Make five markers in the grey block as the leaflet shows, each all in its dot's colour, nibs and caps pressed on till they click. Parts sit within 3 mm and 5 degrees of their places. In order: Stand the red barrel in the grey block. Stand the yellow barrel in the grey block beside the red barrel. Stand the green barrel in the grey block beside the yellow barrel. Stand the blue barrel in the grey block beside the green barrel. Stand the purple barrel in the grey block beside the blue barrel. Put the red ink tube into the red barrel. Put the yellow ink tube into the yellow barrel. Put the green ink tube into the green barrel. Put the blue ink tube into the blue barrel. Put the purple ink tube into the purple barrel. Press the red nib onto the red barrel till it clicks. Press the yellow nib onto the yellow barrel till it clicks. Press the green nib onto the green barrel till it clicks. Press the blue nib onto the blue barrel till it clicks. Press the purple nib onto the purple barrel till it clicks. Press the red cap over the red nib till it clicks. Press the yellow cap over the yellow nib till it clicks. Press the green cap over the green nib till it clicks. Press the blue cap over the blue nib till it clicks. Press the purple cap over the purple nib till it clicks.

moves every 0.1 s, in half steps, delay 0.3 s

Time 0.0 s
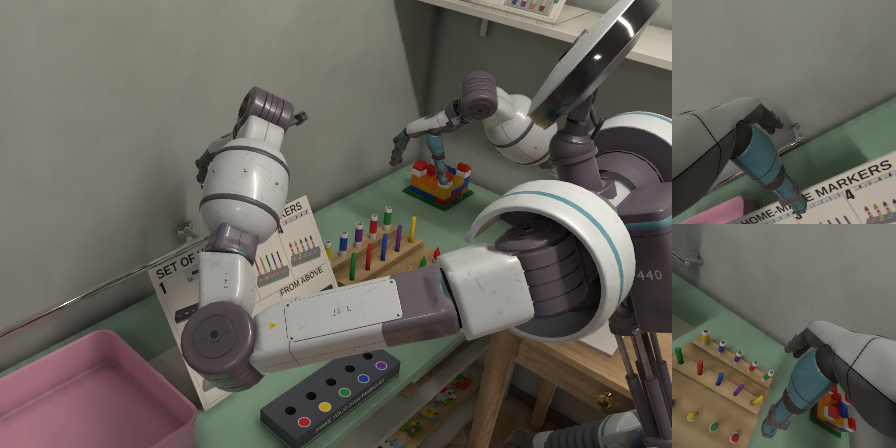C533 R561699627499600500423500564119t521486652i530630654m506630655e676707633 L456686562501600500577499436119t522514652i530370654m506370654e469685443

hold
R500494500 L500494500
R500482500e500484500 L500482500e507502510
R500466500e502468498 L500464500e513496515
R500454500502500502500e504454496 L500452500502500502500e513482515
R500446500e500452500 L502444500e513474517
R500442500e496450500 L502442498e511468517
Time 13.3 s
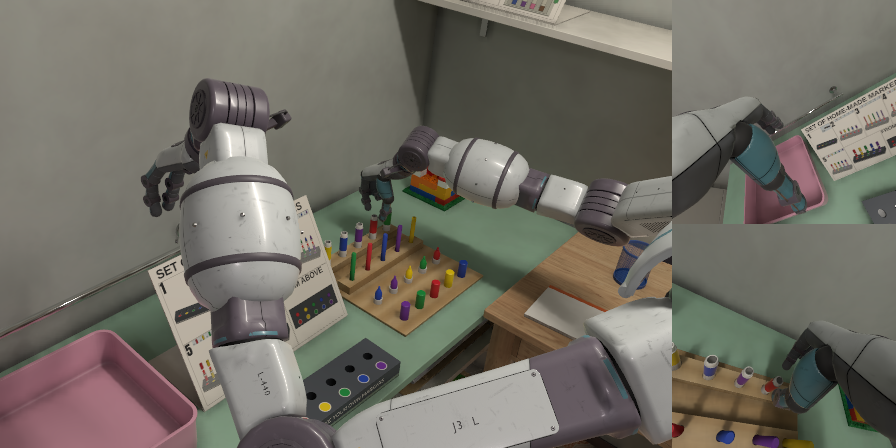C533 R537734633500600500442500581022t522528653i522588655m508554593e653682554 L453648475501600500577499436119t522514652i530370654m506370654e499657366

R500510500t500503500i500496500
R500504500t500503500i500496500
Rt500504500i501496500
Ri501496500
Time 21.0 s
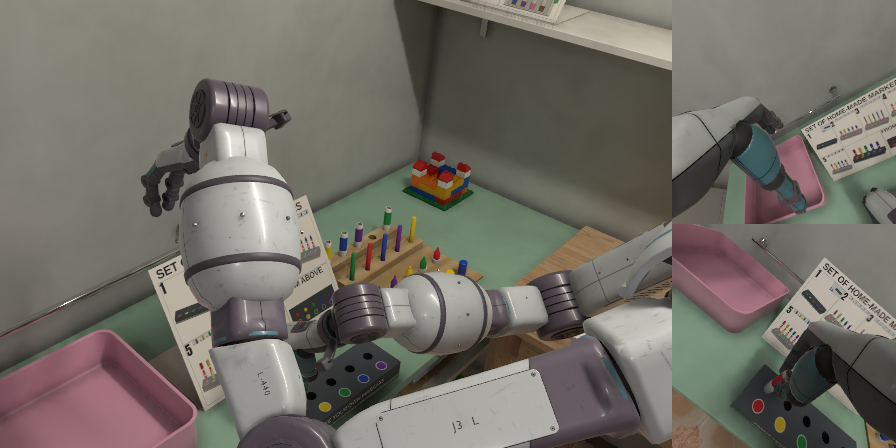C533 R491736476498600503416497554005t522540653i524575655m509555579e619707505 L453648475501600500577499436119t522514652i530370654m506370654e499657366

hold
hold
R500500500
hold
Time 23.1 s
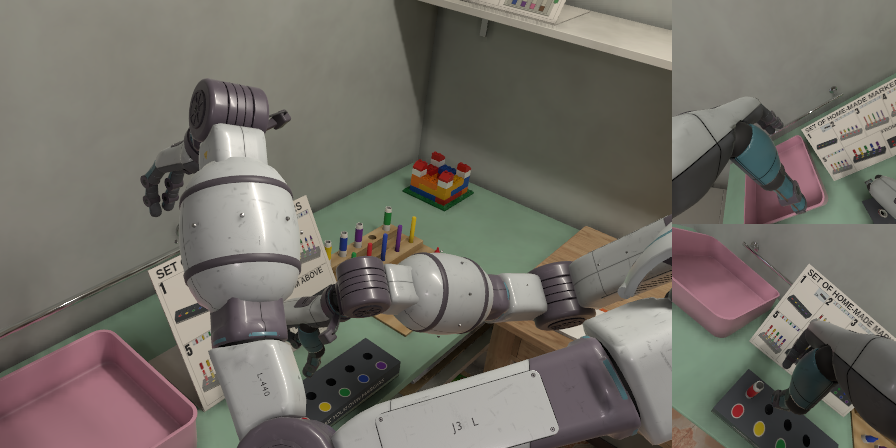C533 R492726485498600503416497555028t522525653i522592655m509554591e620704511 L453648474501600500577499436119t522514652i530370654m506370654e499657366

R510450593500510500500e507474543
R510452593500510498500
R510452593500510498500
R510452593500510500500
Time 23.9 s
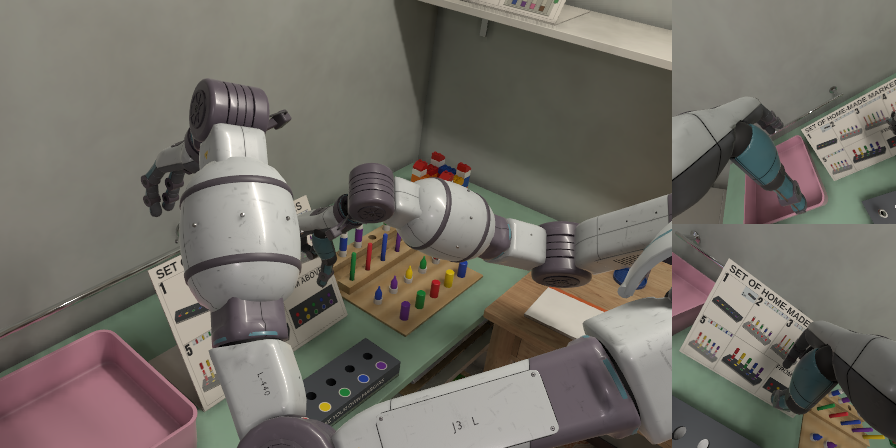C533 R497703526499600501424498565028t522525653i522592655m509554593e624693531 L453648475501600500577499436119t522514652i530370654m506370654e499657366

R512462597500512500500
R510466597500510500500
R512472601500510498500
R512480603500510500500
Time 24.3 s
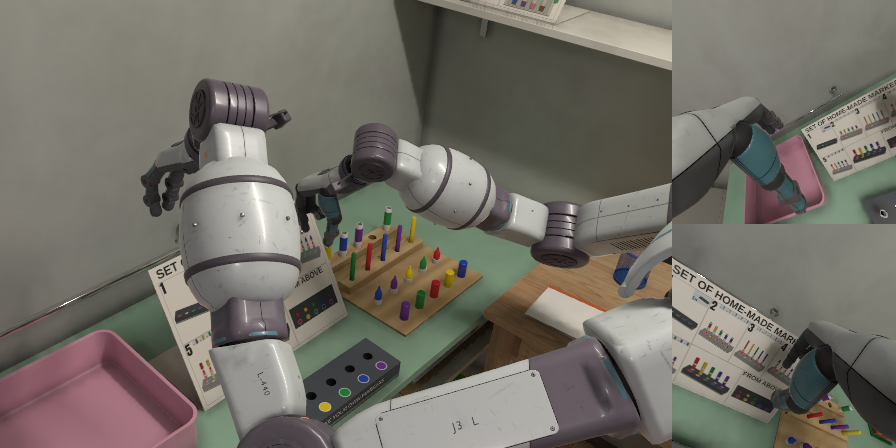C533 R500693547499600501430499571028t522525653i522592655m509554593e625686539 L453648475501600500577499436119t522514652i530370654m506370654e499657366

R512496603500510500500
R512514601502510500500
R510534593502508500500e519490519
R511556583500506500500e521498513
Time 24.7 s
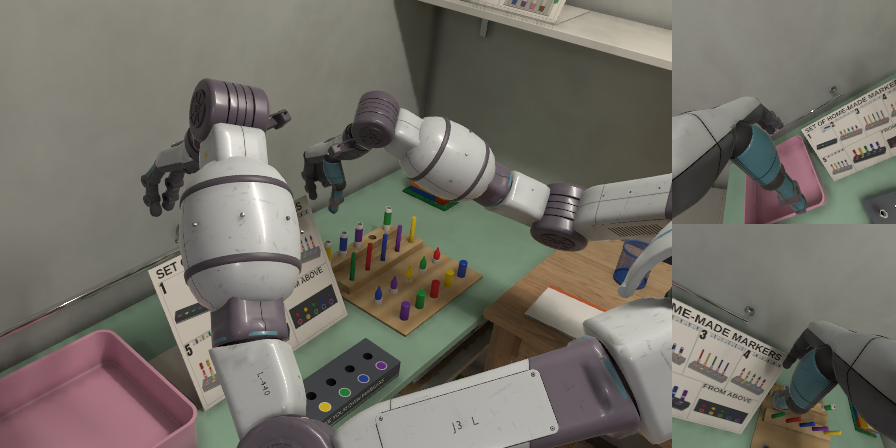C533 R503687568500600500435500576028t522525653i522592655m509554593e626680545 L453648475501600500577499436119t522514652i530370654m506370654e499657366

R510574569500506500500e520510501
R507588553502504502500e516520493
R504600534e517526487
R503604520e513530483
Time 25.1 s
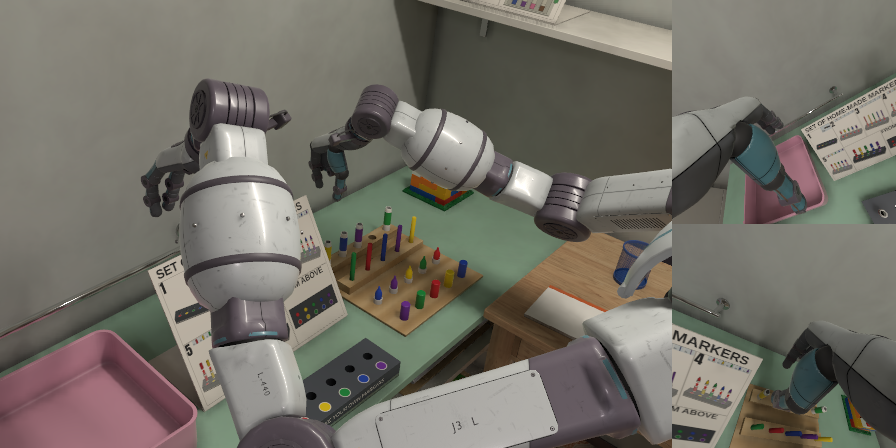C533 R505694589501600500440501580028t522525653i522592655m509554593e629677549 L453648475501600500577499436119t522514652i530370654m506370654e499657366

R501596510e509528483
R502592504e507526482
R500568500
R500544498
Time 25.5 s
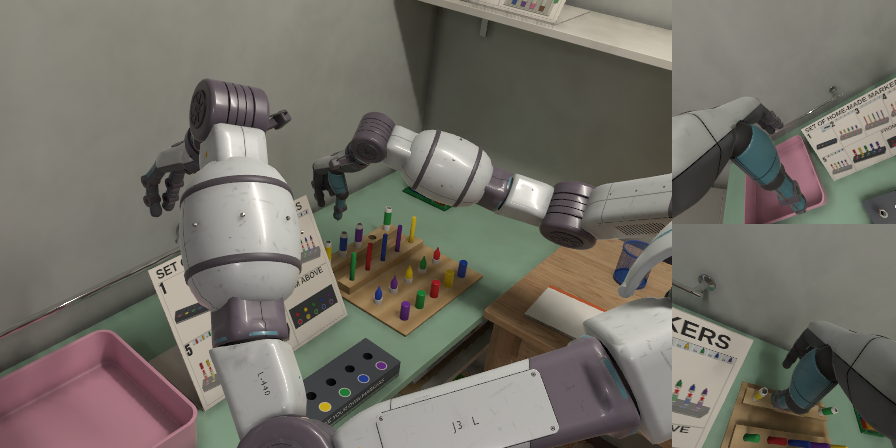C533 R506714598500600500442500581028t522525653i522592655m509554593e632681547 L453648475501600500577499436119t522514652i530370654m506370654e499657366

R500522500
hold
hold
hold
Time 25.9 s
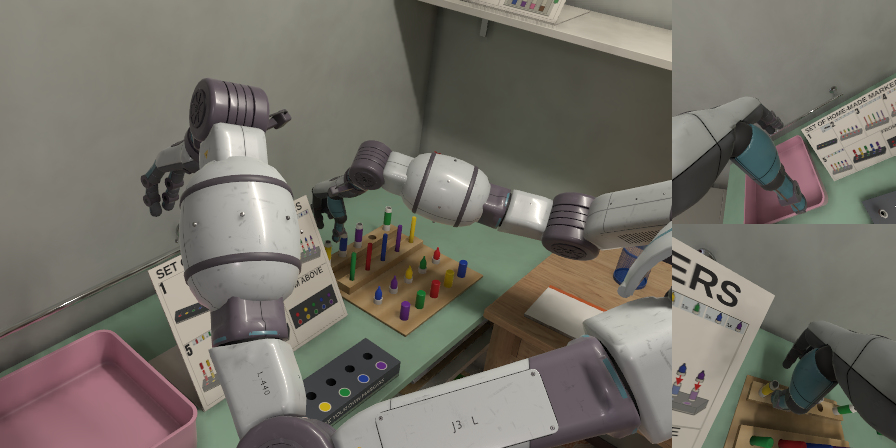C533 R506729599500600500442500581028t522525653i522592655m509554593e633685544 L453648475501600500577499436119t522514652i530370654m506370654e499657366

R500508498500502500500t500502500i500497500
R502518498t500505500i501493500
R502532498
R500538500t499504500i500493500
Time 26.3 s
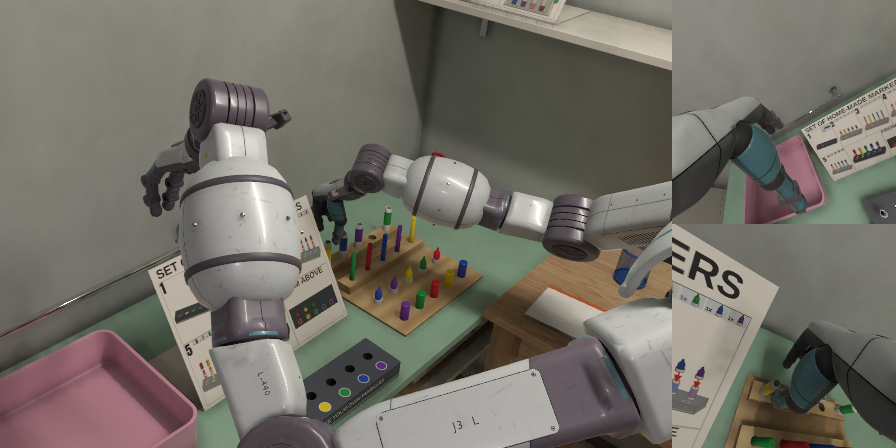C533 R506730599500600500442499581027t522525653i522592655m509554593e633686544 L453648475501600500577499436119t522514652i530370654m506370654e499657366

R500538500t499504500i500494500
R500530500i501494500
R500520500t500504500i501493500
R500512500t501504500i501494500
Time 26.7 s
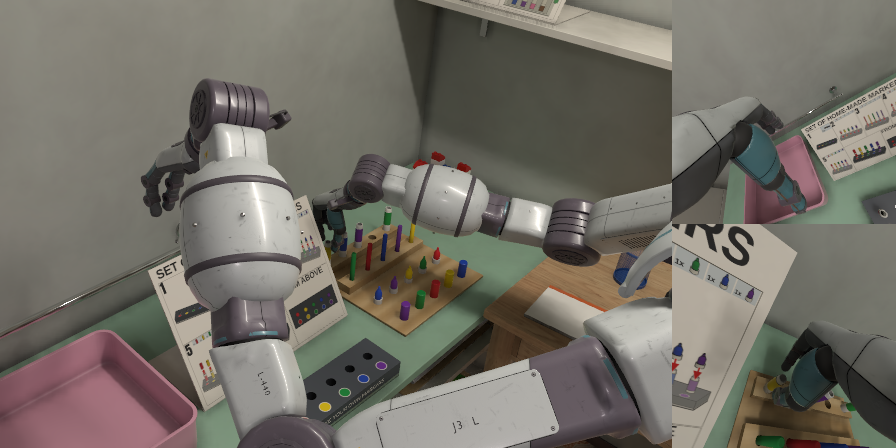C533 R506737599500600500442500582018t521530653i523584655m509554593e633688542 L453648475501600500577499436119t522514652i530370654m506370654e499657366

Rt500504500i500494500
Rt500504500i500494500
Rt500505500i501494500
R500500500t500502500i500497499
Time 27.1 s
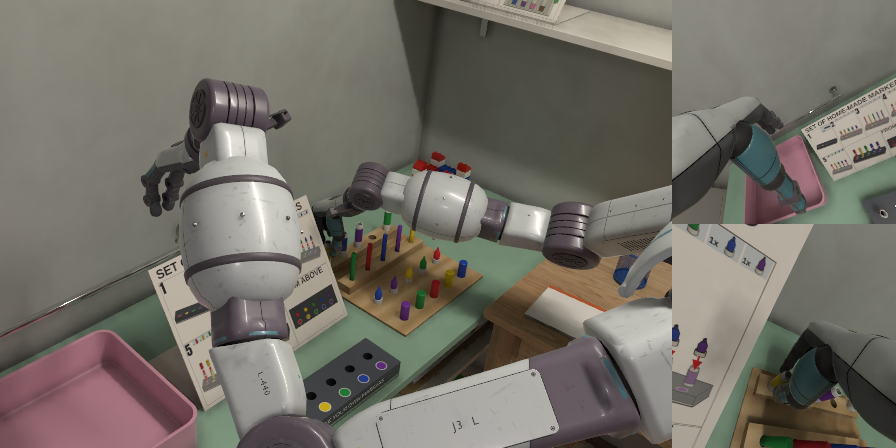C533 R506741599500600500442500582010t521535653i524576655m509554593e633689541 L453648475501600500577499436119t522514652i530370654m506370654e499657366

Rt501505499i501494498m500500498
R500500500t501509497i501491496m500499496
R500490500t501510497i502490497
R500476500t501511497i502489497m500500496
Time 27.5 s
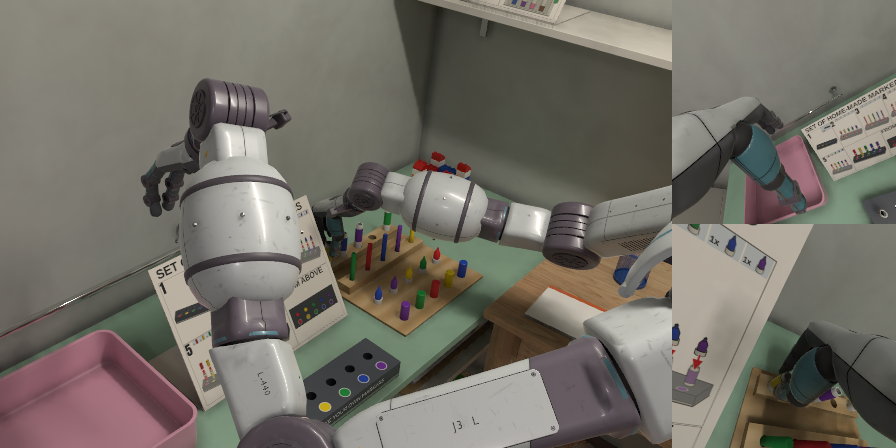C533 R506741599500600500442500582007t521536654i524573656m509554593e633689541 L453648475501600500577499436119t522514652i530370654m506370654e499657366

R500464500m500500496
R500458500m500500496
R500460500m500500496
R498468500e499486514
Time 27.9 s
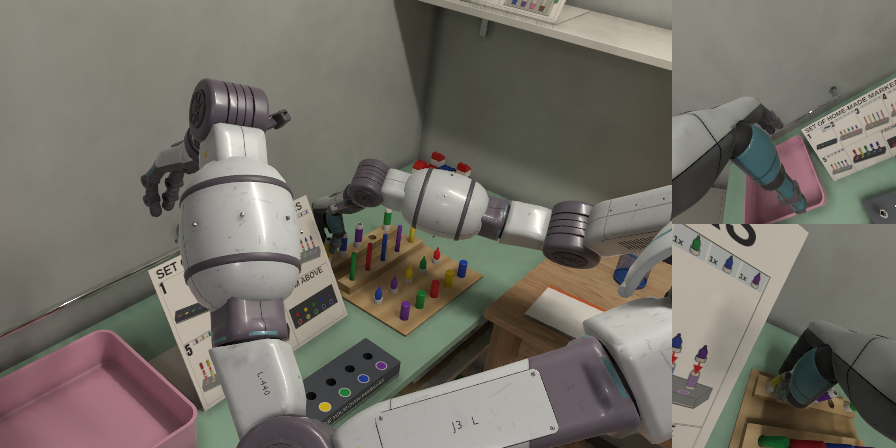C533 R506738599500600500442499582005t521537653i524572655m509554588e633688541 L453648475501600500577499436119t522514652i530370654m506370654e499657366

R498484500t502510498m500500496e499490510
R500494500
Rm500500497
Rm500501497
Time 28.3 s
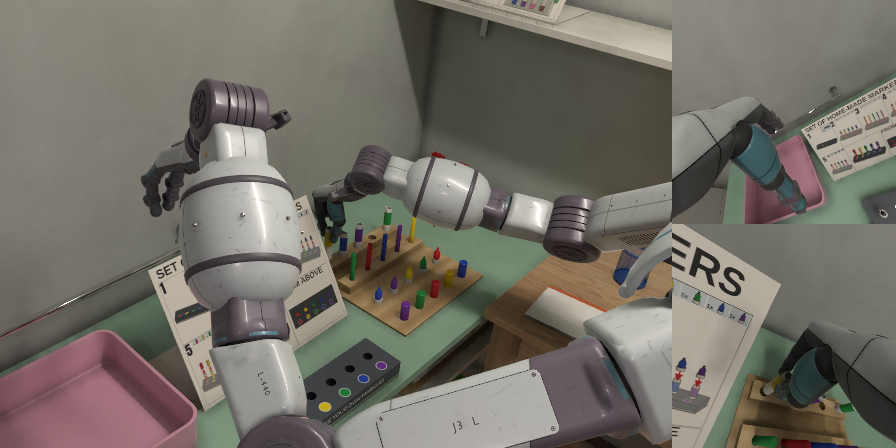C533 R506730599500600501442499582005t521537653i525572655m509554584e633686543 L453648475501600500577499436119t522514652i530370654m506370654e499657366

R500498500
R500484500
R500466498
R500440496
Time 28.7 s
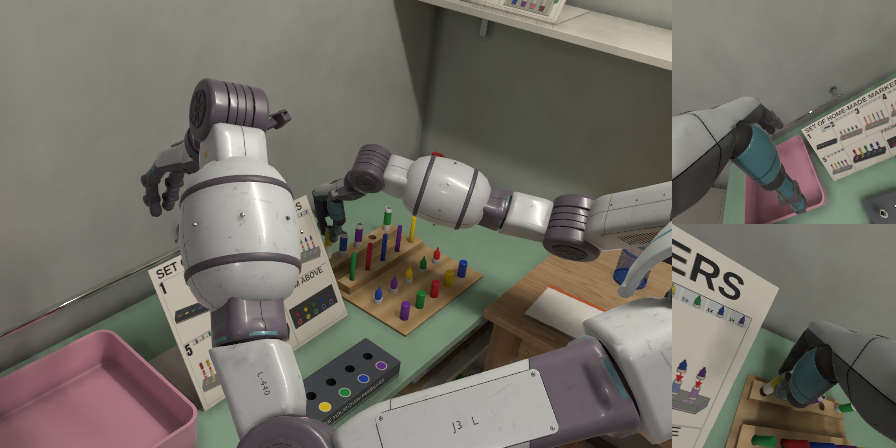C533 R506730599500600500442500582006t521537653i525572655m509555579e633686544 L453648475501600500577499436119t522514652i530370654m506370654e499657366

R499420490
R497404478500496498500
R496402464498494498500
R495410448498494498500e493480514
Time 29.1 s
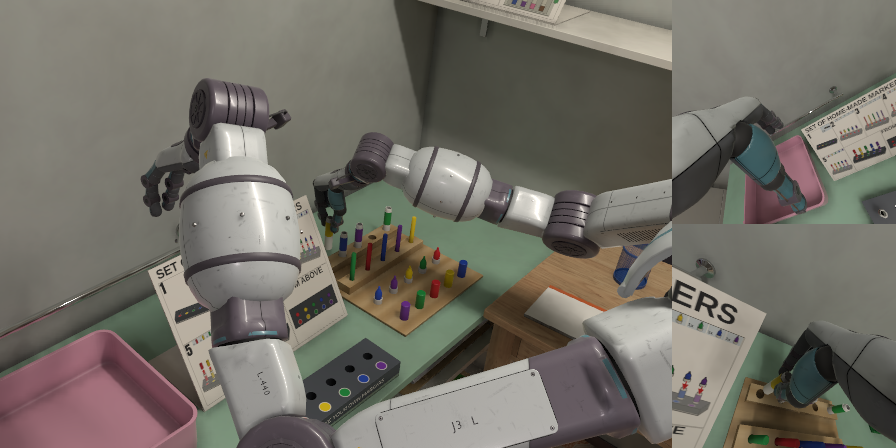C533 R507720598499600500442499582006t521537653i525572655m509555579e633685545 L453648475501600500577499436119t522514652i530370654m506370654e499657366

R494418432500492498500
R495436416498490498500
R494450405498488500500
R492468397498486500500
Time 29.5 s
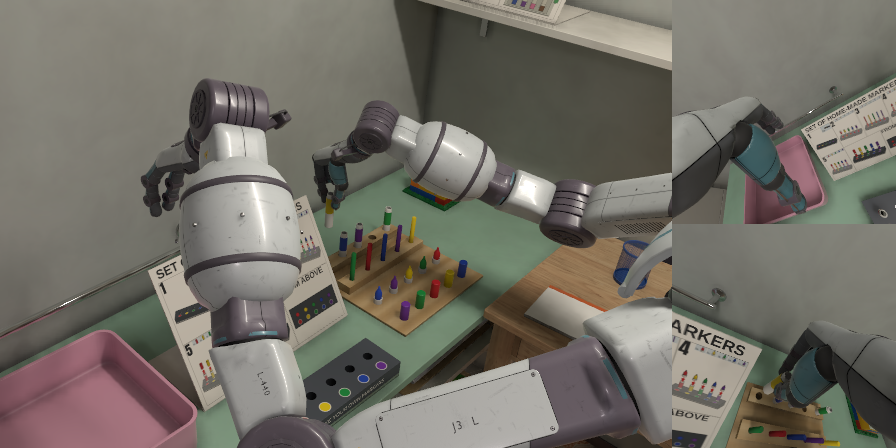C533 R506700589500600501439499579006t521537653i525572655m509555579e632680548 L453648475501600500577499436119t522514652i530370654m506370654e499657366

R493484391498486498500
R493498389498486498500t503510498i501490497m500501500e489516479
R493506389500486498500
R493514389500486498500
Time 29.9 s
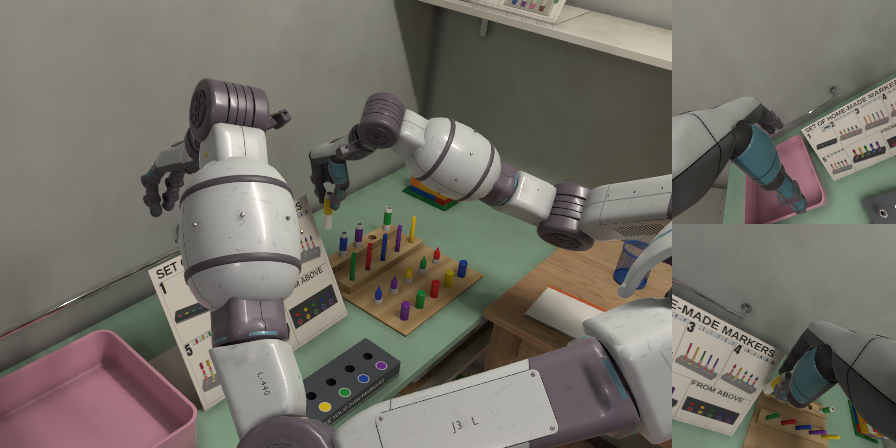C533 R505690568500600501432499573006t521537653i525572655m509555579e630681547 L453648475501600500577499436119t522514652i530370654m506370654e498657366

R493520391498486498500
R493524393498486500500
R495524393498486500500
R497526396498488498500e488522469
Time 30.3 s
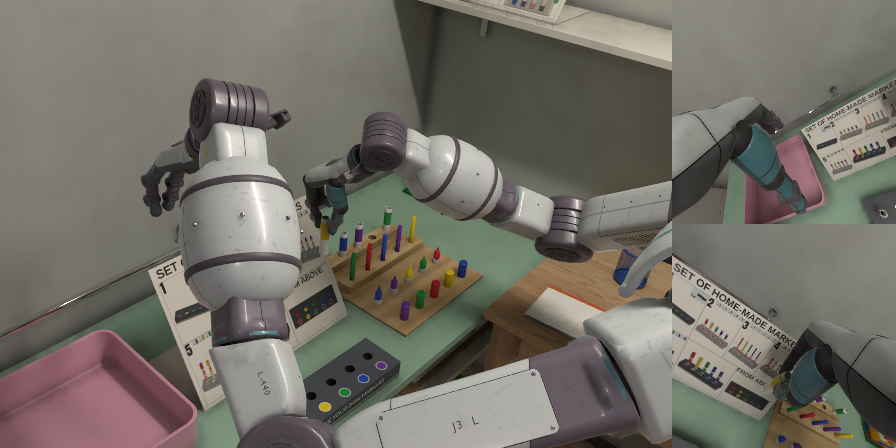C533 R503692545501600501425500566006t522537653i524572655m509556579e628685541 L453648475501600500577499436119t522514652i530370654m506370654e499657366

R495528395498490498500e486520467
R494532397498490500500e484522461
R493534395498492500500e486512475
R494540399500494500500e485502487
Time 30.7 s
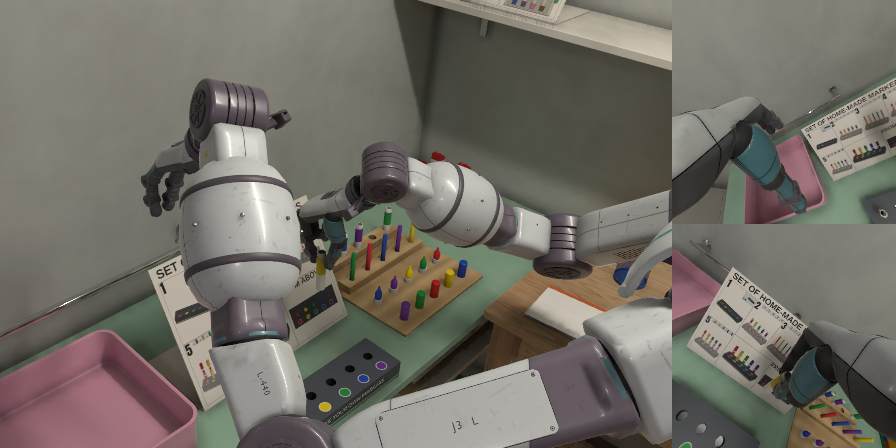C533 R502697521501600501419500558006t522537653i524572655m509556579e625691534 L453648475501600500577499436119t522514652i530370654m506370654e498657366

R494544403e486510475
R497554416e490524461
R498558432e498528462
R499550458
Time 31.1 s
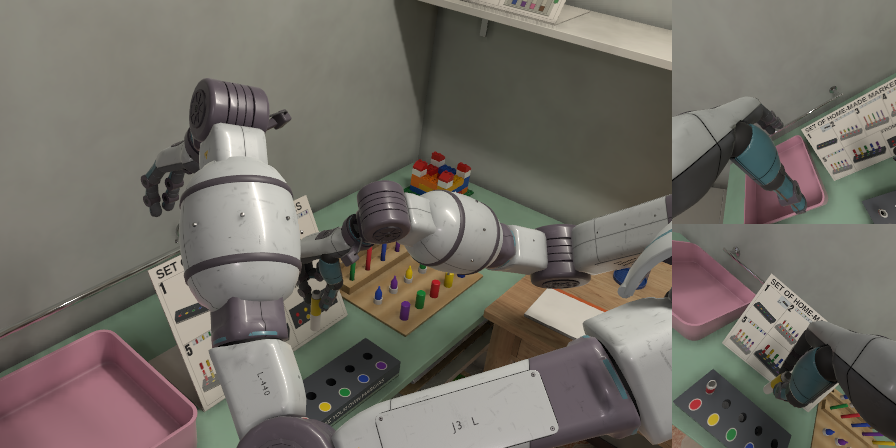C533 R501705499501600501416500554006t522537653i524572655m509556579e622694528 L453648475501600500577499436119t522514652i530370654m506370654e499657366

R499538482
R500520496
hold
hold
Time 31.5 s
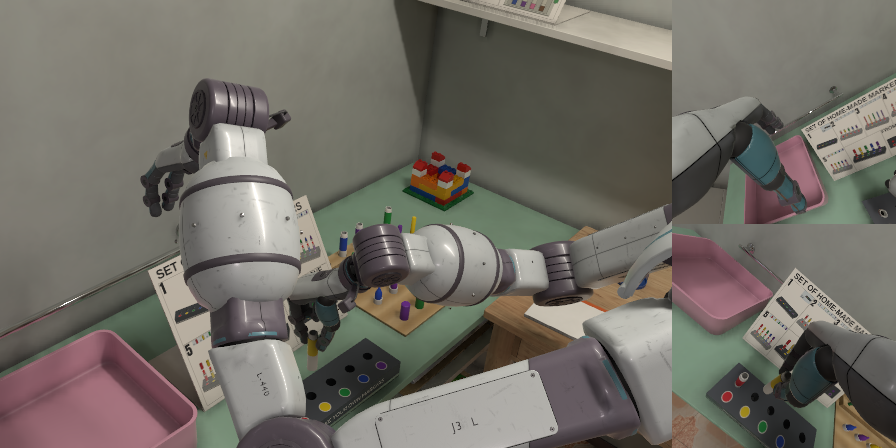C533 R500717486501600501416501554006t522537653i524572655m509556579e621699521 L453648475501600500577499436119t522514652i530370654m506370654e498657366

hold
R500508500
R500518500
R502532500
R502542500
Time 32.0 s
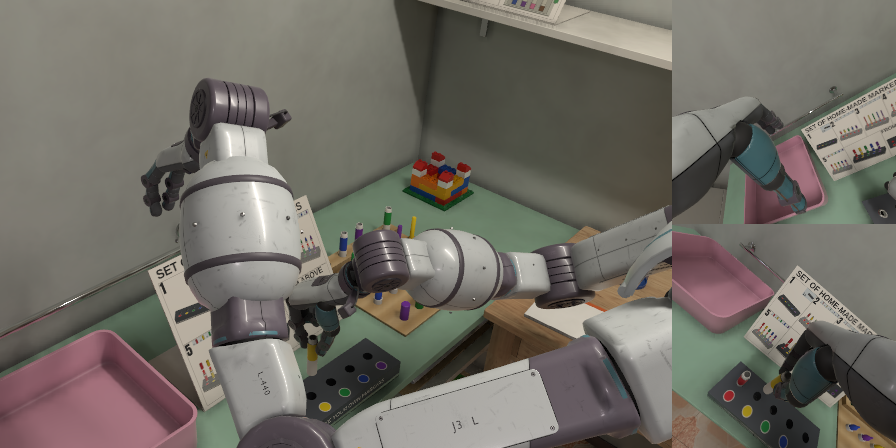C533 R500718486501600501416500554006t522537653i524572655m509556579e622700520 L453648475501600500577499436119t522514652i530370654m506370654e499657366

R500546500
R500544500
R500536500e510506501
R500524500
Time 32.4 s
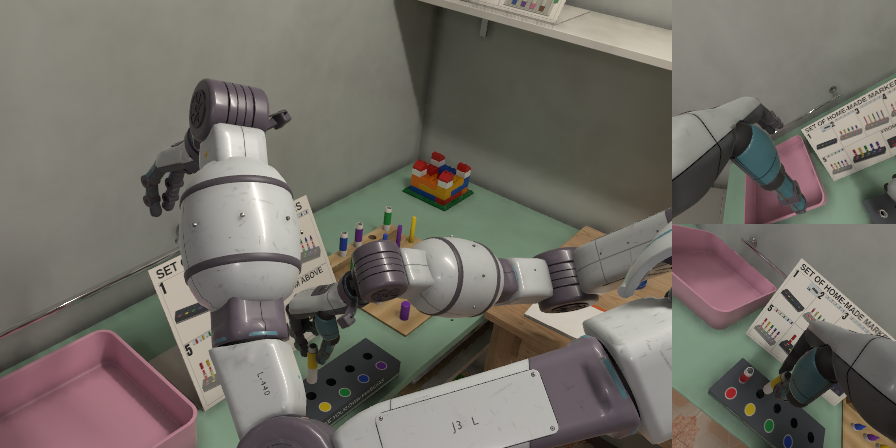C533 R500725486501600500416501554006t522537653i524572655m509556579e624702519 L453648475501600500577499436119t522514652i530370654m506370654e499657366

R500510500
R502504500498500500500
hold
Rt501510497
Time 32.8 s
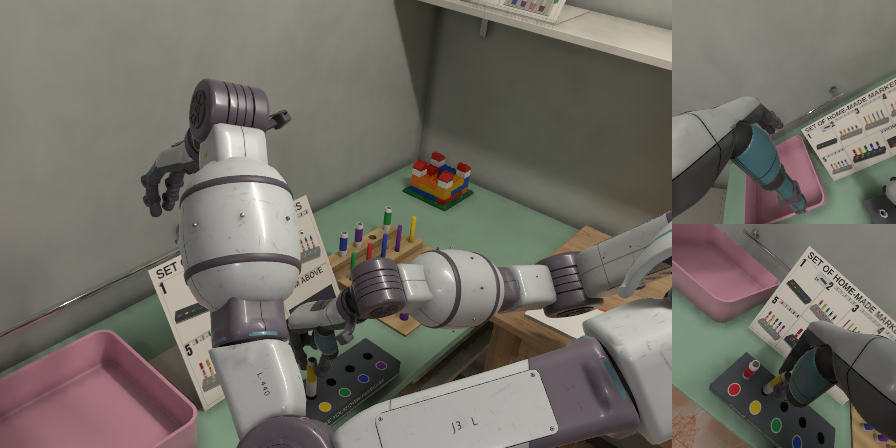C533 R500732486501600501416501554006t522537653i524572655m509556579e626703518 L453648475501600500577499436119t522514652i530370654m506370654e498657366

hold
R500504500
R500508500
R500514500
